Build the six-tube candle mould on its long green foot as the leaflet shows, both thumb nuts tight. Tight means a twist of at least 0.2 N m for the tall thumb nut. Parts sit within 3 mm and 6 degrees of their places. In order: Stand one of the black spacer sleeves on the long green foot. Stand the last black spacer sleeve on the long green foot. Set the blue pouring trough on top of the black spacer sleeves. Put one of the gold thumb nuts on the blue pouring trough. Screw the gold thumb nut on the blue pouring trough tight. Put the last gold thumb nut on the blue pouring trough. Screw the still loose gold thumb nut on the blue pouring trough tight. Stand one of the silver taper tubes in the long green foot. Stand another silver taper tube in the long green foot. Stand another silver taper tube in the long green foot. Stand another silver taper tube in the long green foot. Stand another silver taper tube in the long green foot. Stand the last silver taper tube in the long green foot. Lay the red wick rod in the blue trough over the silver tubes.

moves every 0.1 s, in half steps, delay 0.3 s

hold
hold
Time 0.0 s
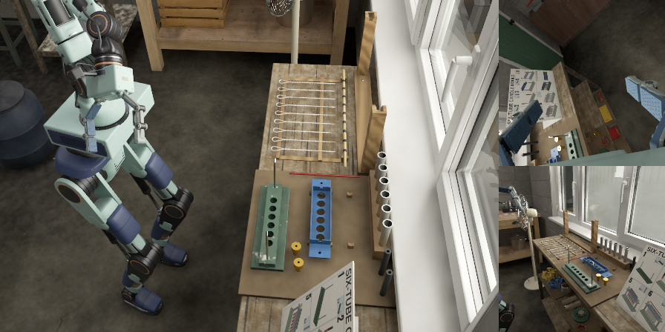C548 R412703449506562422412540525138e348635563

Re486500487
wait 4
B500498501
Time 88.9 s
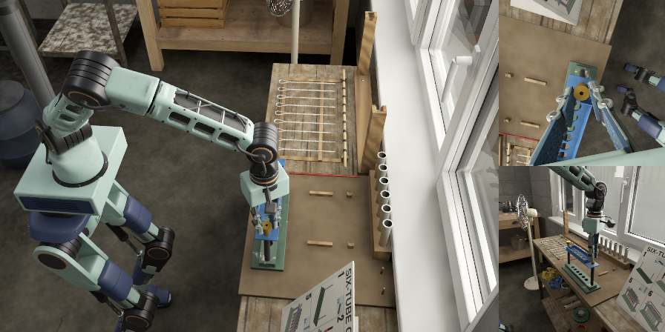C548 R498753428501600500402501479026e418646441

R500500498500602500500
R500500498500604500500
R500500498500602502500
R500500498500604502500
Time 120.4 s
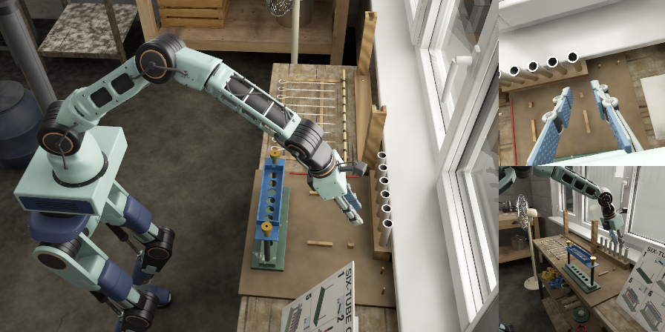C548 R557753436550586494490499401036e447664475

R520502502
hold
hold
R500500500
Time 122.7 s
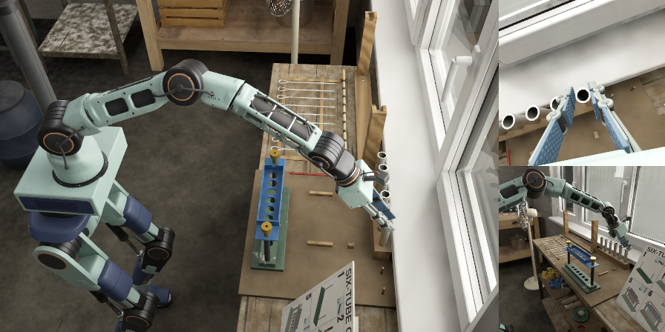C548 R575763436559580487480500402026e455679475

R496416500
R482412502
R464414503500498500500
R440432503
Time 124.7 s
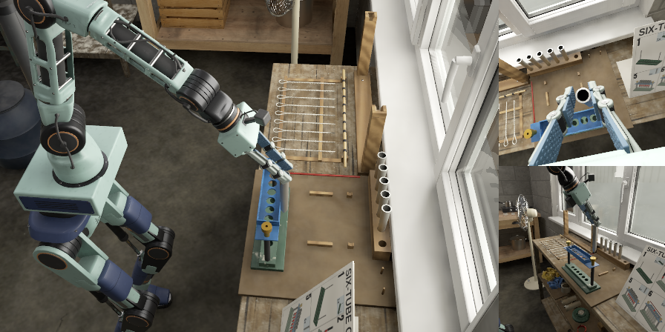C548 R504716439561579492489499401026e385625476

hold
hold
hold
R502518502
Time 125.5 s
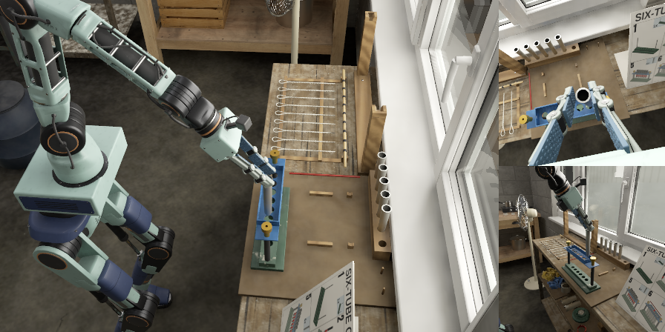C548 R498722440560580493489499401026e386625476

R500570498
R498574498
R498572500
R498562500
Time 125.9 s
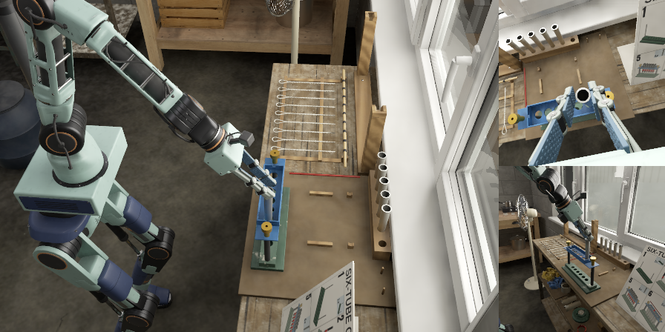C548 R499736441559580493489499401026e395627476

R500548500
R498536500
R500524500498500500514e516508492
R500512498498500500508
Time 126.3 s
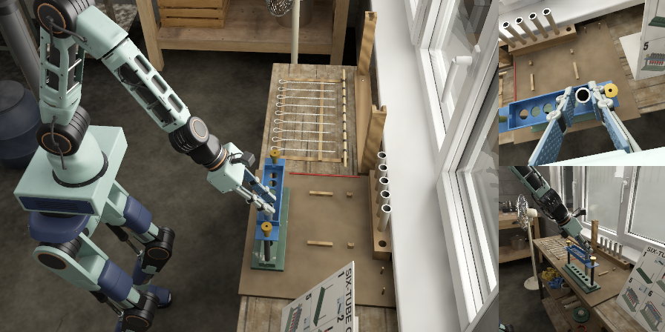C548 R499751441560580494489500401026e405630472

hold
R500500502
R500500502
hold
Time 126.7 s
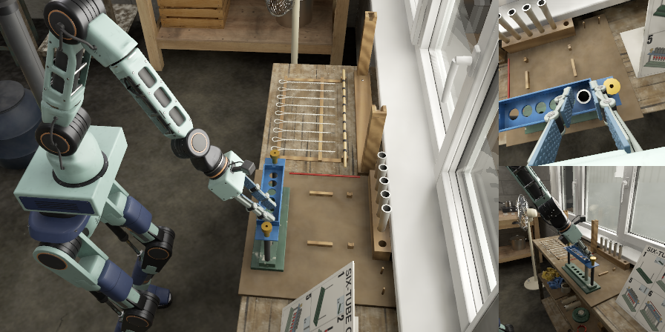C548 R499755440560580493489499401034e407631471

hold
R500480500
R504458502
R520442502
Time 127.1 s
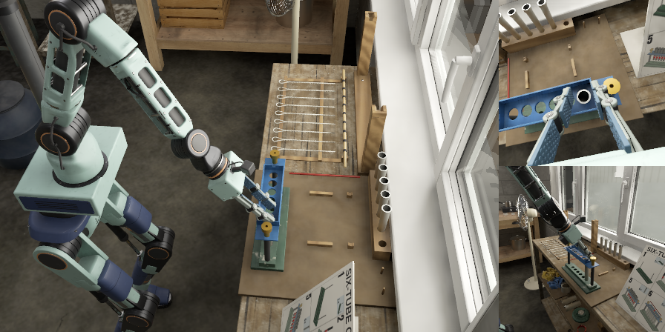C548 R499755441560580493489499401034e407631471

R542442505502500500500
R568472509502502500500
R590502510
R600518512500502500500
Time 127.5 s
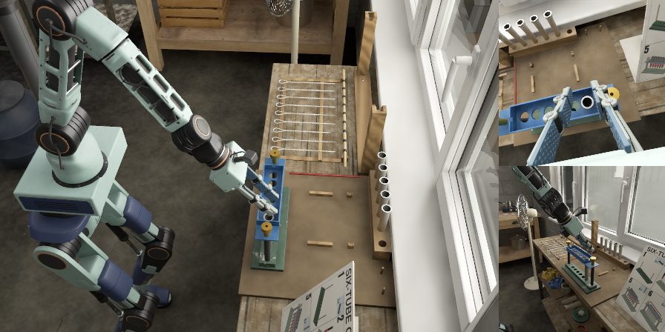C548 R503744441560580493490499401034e402629473

R598518512
R598516512500502498500
R600518512
R600518514500502498500
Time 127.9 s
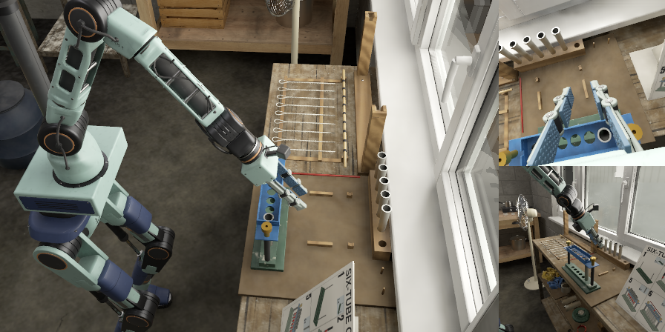C548 R524746444559581493488500401034e418636478

R598518512
R598518512500502498500
R598518510
R592516512
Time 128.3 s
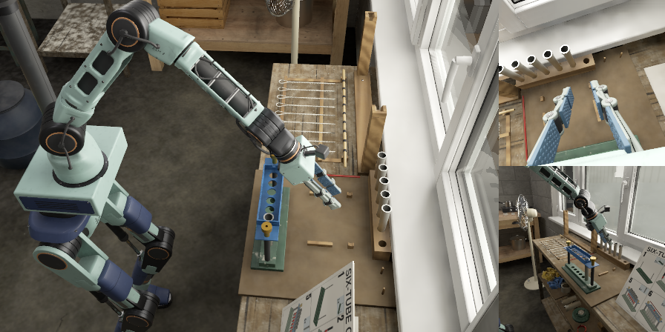C548 R545750447559581492487500401034e435649484

R582516508502502496500
R562512507
R542508503
R522504502
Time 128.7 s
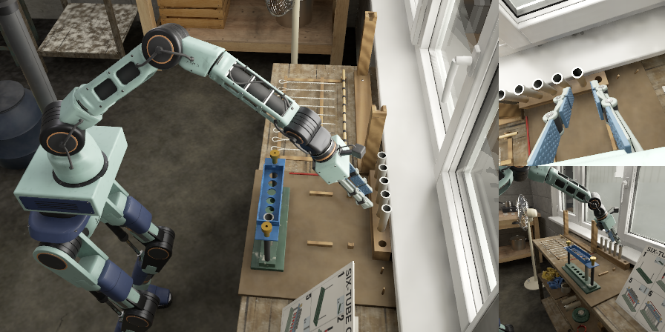C548 R565754449558581492486500401034e448666487

R508502500
hold
hold
R510516494498500500500
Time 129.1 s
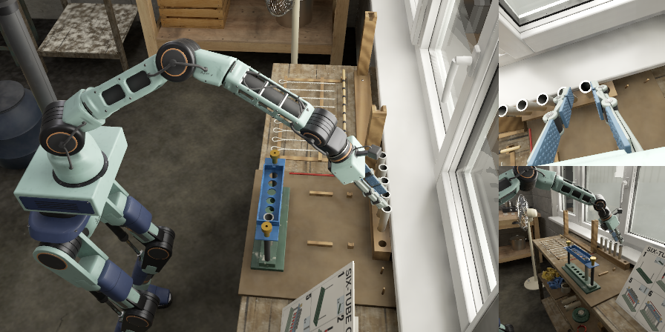C548 R571755450559580492486500401034e451671486

R522532488
R526538488
R520530492
R512516498
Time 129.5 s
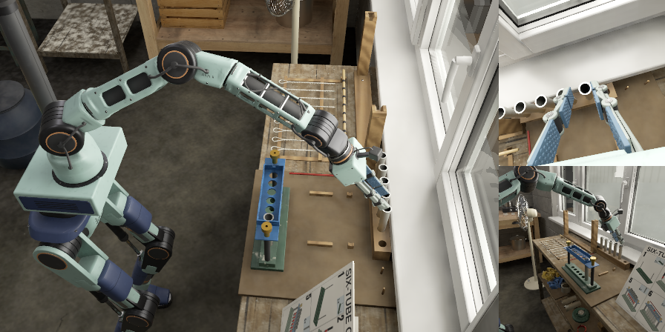C548 R573759449559580491486499401034e453675485

hold
hold
R498498500500500500485
hold
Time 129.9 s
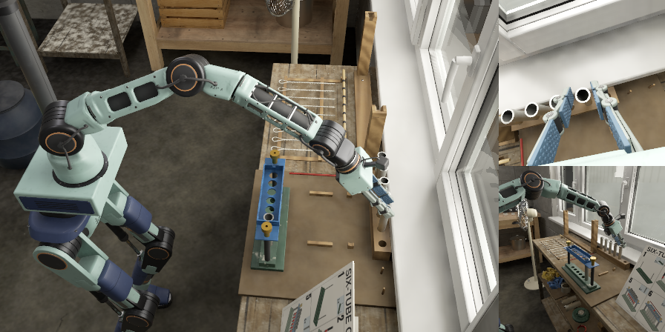C548 R576763448559580491486500401034e456680484

R500500500
hold
hold
R500500500500500500492
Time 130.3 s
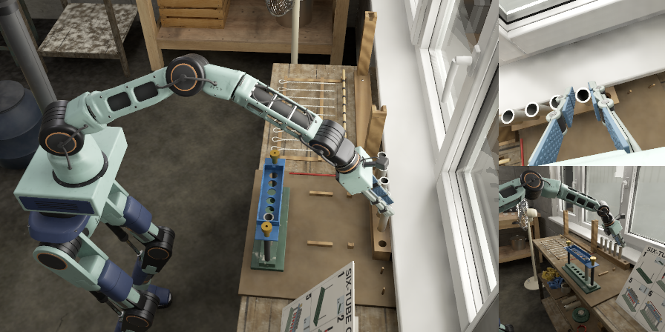C548 R576763448559580491486500401026e456680484

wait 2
R500480500
R500456500
R500430500
R496418500
R482412500
R464414501
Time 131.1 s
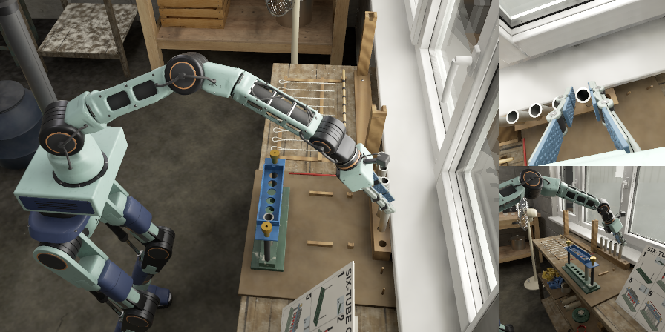C548 R576756448559580491486499401026e454677484

R438432499500498500500
R418454500
R408464500
R406466502e430426519
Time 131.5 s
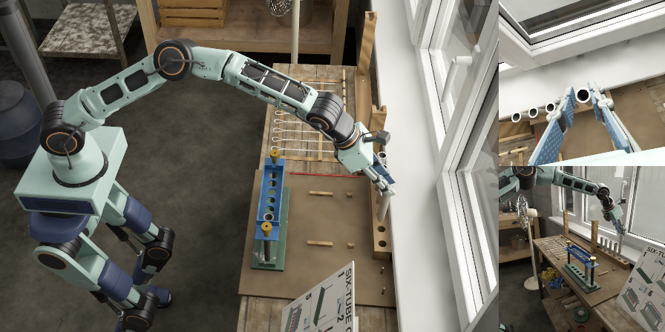C548 R570738448560580491486499401026e446663486

R406466500
R410464500500498502500
R410462498
R410462498
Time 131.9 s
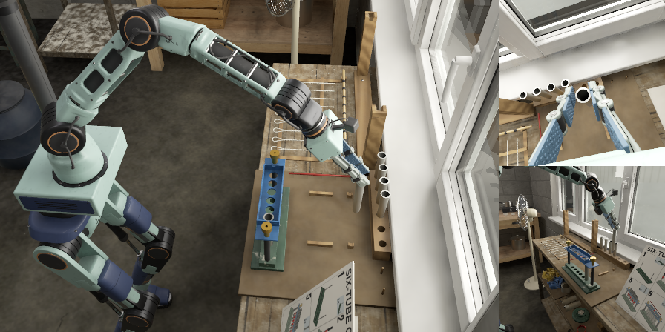C548 R550729448560579491487499401026e430645490

R408464500
R406470500500498504500
R406478500
R406486498
